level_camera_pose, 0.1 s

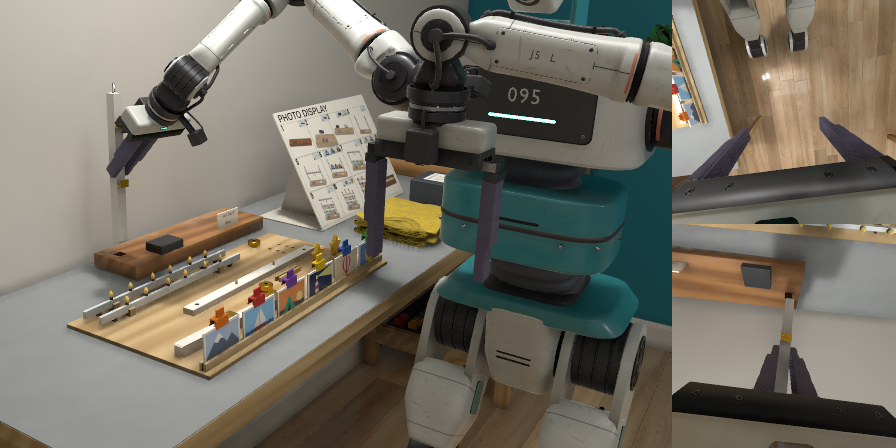R -405 361 1390, -58 73 36, -56 -4 -83, 19. L 117 312 826, 0 100 0, 85 0 -53, 128. Base. Camera 574, 1 31 95, 100 -3 0
R399590597442573536444496417019 L529578457500600500585500447128 B500500500

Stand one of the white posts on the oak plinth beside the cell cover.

R398593598441571538446500416000
